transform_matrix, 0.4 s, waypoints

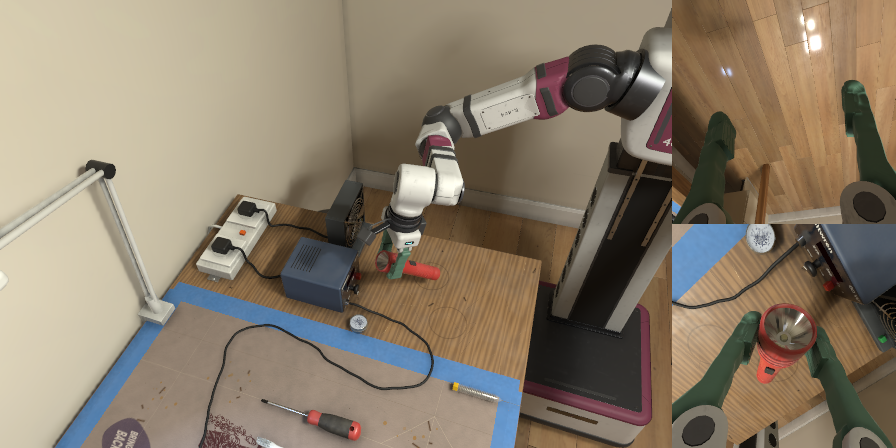R 371 -505 883, 8 -18 -98, -80 -60 4, 41. L 562 211 872, 0 0 -100, 0 100 0, 100. Camera 1013 -307 1703, -62 -30 -72, -36 93 -8
right matrix: 0.601 -0.795 0.081 0.371 -0.777 -0.605 -0.176 -0.505 0.189 0.043 -0.981 0.883; gripper: 0.041
left matrix: -1.000 0.000 0.000 0.562 0.000 1.000 0.001 0.211 0.000 0.001 -1.000 0.872; gripper: 0.100

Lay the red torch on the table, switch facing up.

right matrix: 0.617 -0.765 -0.186 0.314 -0.748 -0.643 0.165 -0.477 -0.246 0.037 -0.969 0.829; gripper: 0.032
left matrix: -1.000 0.001 0.000 0.562 0.001 1.000 0.001 0.212 0.000 0.001 -1.000 0.873
